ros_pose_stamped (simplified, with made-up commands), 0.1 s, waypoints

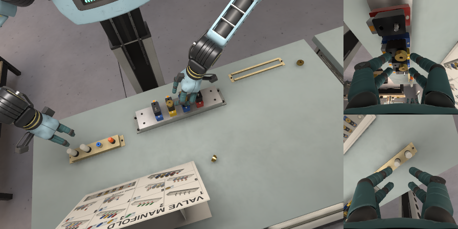R 413 -299 170, 0 0 -100, -61 -79 0, 33, tips 18 -24 131, 19 25 131, -19 25 131, -19 -24 131. L 385 125 123, -5 -42 -91, 99 -14 1, 36, tips 18 26 131, 19 -26 131, -19 -26 131, -19 26 131. Base. Camera 765 67 763, -45 1 -89, 29 95 -14
right_pose: {position: {x: 0.4126, y: -0.2992, z: 0.1704}, orientation: {x: 0.946, y: -0.323, z: -0.001, w: 0.000}}
right_gripper: {position: 0.0329}
right_thumb: {thumb_x: 0.0183, thumb_y: -0.0245, thumb_z: 0.1313}
right_index: {index_x: 0.0186, index_y: 0.0247, index_z: 0.1311}
right_middle: {middle_x: -0.0186, middle_y: 0.0247, middle_z: 0.1313}
right_ring: {ring_x: -0.0186, ring_y: -0.0239, ring_z: 0.1307}
left_pose: {position: {x: 0.3849, y: 0.1251, z: 0.1226}, orientation: {x: 0.738, y: 0.639, z: -0.162, w: 0.144}}
left_gripper: {position: 0.0360}
left_thumb: {thumb_x: 0.0183, thumb_y: 0.0259, thumb_z: 0.1308}
left_index: {index_x: 0.0186, index_y: -0.0263, index_z: 0.1307}
left_middle: {middle_x: -0.0186, middle_y: -0.0260, middle_z: 0.1310}
left_ring: {ring_x: -0.0186, ring_y: 0.0255, ring_z: 0.1307}
base: {forward: 0.0000, left: 0.0000, turn_left: 0.000}

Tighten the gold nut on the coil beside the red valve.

right_pose: {position: {x: 0.4128, y: -0.2999, z: 0.1702}, orientation: {x: 0.949, y: -0.316, z: 0.001, w: -0.002}}
right_index: {index_x: 0.0186, index_y: 0.0239, index_z: 0.1314}
right_middle: {middle_x: -0.0186, middle_y: 0.0246, middle_z: 0.1314}
right_ring: {ring_x: -0.0186, ring_y: -0.0238, ring_z: 0.1306}
left_pose: {position: {x: 0.3957, y: 0.1289, z: 0.1214}, orientation: {x: 0.333, y: 0.916, z: -0.073, w: 0.211}}
left_thumb: {thumb_x: 0.0183, thumb_y: 0.0258, thumb_z: 0.1308}
left_middle: {middle_x: -0.0186, middle_y: -0.0256, middle_z: 0.1311}
left_ring: {ring_x: -0.0186, ring_y: 0.0257, ring_z: 0.1308}
base: {forward: -0.0008, left: -0.0007, turn_left: 0.000}
